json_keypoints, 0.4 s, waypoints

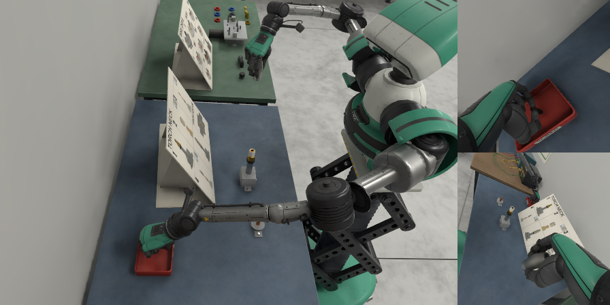R 375 -294 264, 1 1 -100, 58 81 1, 21, tips 16 29 124, 24 65 125, 6 64 125, -10 43 56, -22 42 51. L 684 292 27, 0 0 -100, -100 7 0, 1, tips 18 -35 106, 19 -56 108, 6 -45 63, -10 -43 56, -22 -41 51. Base. Camera 570 862 973, -8 -72 -69, -100 3 8
{"right": {"points": [373.5, -295.6, 384.4, 362.7, -311.0, 264.1, 386.5, -277.9, 264.7], "thumb": [15.6, 28.7, 124.1], "index": [24.1, 64.8, 125.1], "middle": [6.1, 64.2, 124.5], "ring": [-9.7, 43.0, 55.7], "little": [-22.1, 42.0, 51.0]}, "left": {"points": [684.0, 291.6, 147.0, 673.2, 292.5, 27.0, 694.1, 291.1, 27.0], "thumb": [18.3, -34.7, 106.3], "index": [19.4, -56.2, 108.2], "middle": [6.4, -44.9, 62.6], "ring": [-10.3, -42.7, 55.9], "little": [-21.8, -41.4, 51.1]}, "base": [0.0, 0.0, 0.000]}

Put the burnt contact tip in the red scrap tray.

{"right": {"points": [373.4, -295.5, 384.8, 367.0, -304.9, 264.6, 382.0, -283.9, 265.0], "thumb": [17.1, 45.0, 119.0], "index": [22.3, 54.7, 122.2], "middle": [6.0, 56.5, 121.6], "ring": [-9.8, 42.4, 55.9], "little": [-21.6, 41.6, 51.0]}, "left": {"points": [683.8, 292.0, 145.7, 670.3, 293.1, 25.8, 696.4, 291.4, 25.7], "thumb": [18.1, -30.8, 106.8], "index": [19.8, -59.8, 108.5], "ring": [-10.5, -43.0, 55.7], "little": [-21.4, -41.4, 51.0]}}
